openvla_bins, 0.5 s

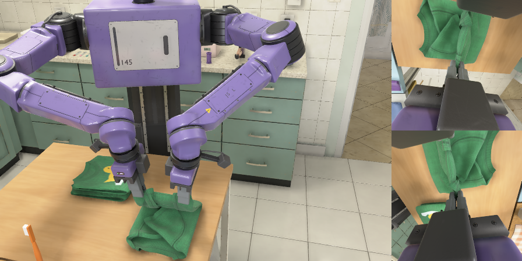R -147 154 937, 14 79 60, -23 62 -75, 7. L -28 166 909, -4 78 63, 23 -60 76, 8. Base. Camera 1504, -2 -87 -49

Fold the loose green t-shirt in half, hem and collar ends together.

128 128 128 128 128 128 21 128 128 128 128 128 128 23 128 128 128
